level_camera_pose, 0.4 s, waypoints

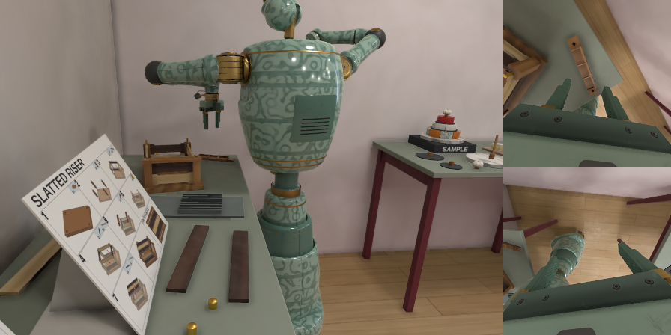R 313 114 1833, 1 100 0, 90 -1 43, 110. L -177 323 1618, 0 100 0, 69 0 73, 58. Base. Camera 485, 1 31 95, 100 -4 0
R578528708501600500590499543110 L456581655500600500569500573058 B500500500

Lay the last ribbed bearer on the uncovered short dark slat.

L457595652500600500526500596058
